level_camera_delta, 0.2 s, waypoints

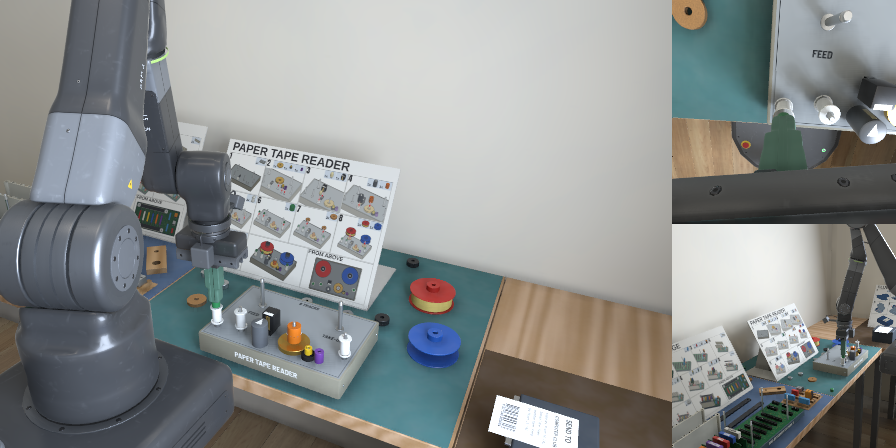R -193 535 812, 0 100 0, 97 0 -25, 0. Base. Camera 1389, 2 43 90, 100 -4 0

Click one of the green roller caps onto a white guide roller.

R499496500500500500531 B500500500
